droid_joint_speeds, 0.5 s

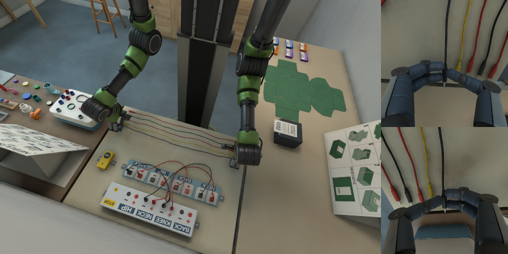R joints 17 -9 84 -12 -113 -18, 295 -306 28, -1 0 -100, 100 0 -1, 4, tips 0 -11 128, 12 9 130, -12 10 130. L joints 12 -9 84 -9 -113 -13, 301 282 27, 0 0 -100, -100 1 0, 3, tips 0 11 128, 12 -9 130, -12 -9 130. Torso joints 813. Base. Camera 664 124 810, -52 -10 -85, -28 96 6

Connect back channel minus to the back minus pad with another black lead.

[0.01, -0.02, 0.10, 0.08, 0.04, -0.01, 1.00, 0.000, 0.030, -0.024, 0.000, -0.026, -0.015, 0.000, -0.027, -0.017, 0.05, -0.04, 0.12, 0.08, 0.04, -0.03, 1.00, 0.000, -0.026, -0.021, 0.000, 0.025, -0.015, 0.000, 0.021, -0.013, 0.000, 0.000, 0.000, 0.000]
